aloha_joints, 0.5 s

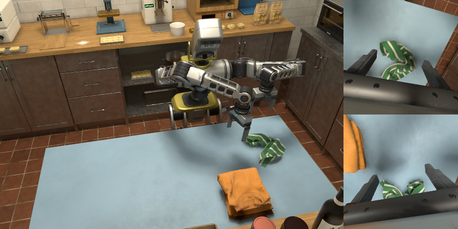R joints 126 -10 -121 70 -46 78 136, 439 71 992, 2 -8 -100, -95 -30 0, 103. L joints 106 66 -82 127 -68 105 -115, 313 245 1011, -5 0 -100, -1 100 0, 101. Torso joints 348. Base. Camera 1424 -397 1932, -78 12 -62, 18 98 -2
[1.848, 1.152, -1.423, 2.210, -1.185, 1.837, -2.014, 0.91, 2.193, -0.169, -2.106, 1.214, -0.798, 1.365, 2.368, 0.93, 0.348, 0.000, 0.000, 0.000]

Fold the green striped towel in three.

[1.829, 1.121, -1.429, 2.155, -1.226, 1.830, -2.046, 0.83, 2.207, -0.063, -2.069, 1.364, -0.853, 1.328, 2.184, 0.88, 0.348, 0.000, 0.000, 0.000]
